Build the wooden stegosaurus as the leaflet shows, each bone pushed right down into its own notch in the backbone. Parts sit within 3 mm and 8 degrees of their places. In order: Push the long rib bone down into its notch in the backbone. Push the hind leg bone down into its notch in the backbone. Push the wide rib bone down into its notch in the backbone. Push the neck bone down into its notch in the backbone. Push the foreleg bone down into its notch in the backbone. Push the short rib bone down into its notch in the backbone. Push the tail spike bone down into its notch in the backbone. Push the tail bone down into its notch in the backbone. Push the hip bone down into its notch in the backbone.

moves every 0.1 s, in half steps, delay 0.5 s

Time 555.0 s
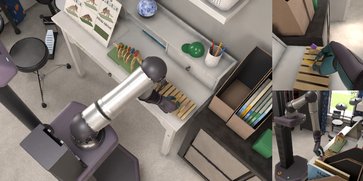C564 R553858407547571552562516423005t515532624i515561625m507544574r490540566l478539560e517734383

hold
Rt500504500i501495500
R500500498t500504500i500495500
Rt500504500i500495500
Rt500504500i500495500
Rt501503499i501496498
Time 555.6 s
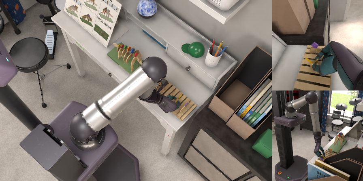C564 R554859407547571552562516423001t515535624i516558626m507544574r490540566l478539560e517735383

Rt501507497i502492496m500500498r500501498l501501498
R500498498t501511495i502489495m500500497r500500497
R502486498t501513495i502491495l501501497
R503472495t501513496i502489496m500500497r500500497l501500497
R505454495t501512497m500500497r500500497
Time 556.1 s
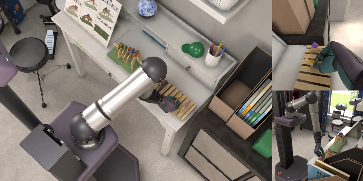C564 R554859407547571552562516423000t515537625i516554626m507544574r490540566l478539560e517735383

R505446493t501511497i501487496m500500497l500500498
R503454495m500500497r500500497l500500498
hold
Rm500500497r500501497l500501498
R500498498
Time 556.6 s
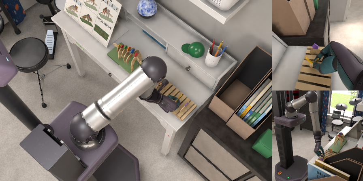C564 R554856407547571552562516423000t515539624i518554626m507544569r490540562l479540556e516732382

Rm500500497r500501498l500501498
hold
R496492501
R489480508m500501499r500501499l500501499
R472470524500500498500
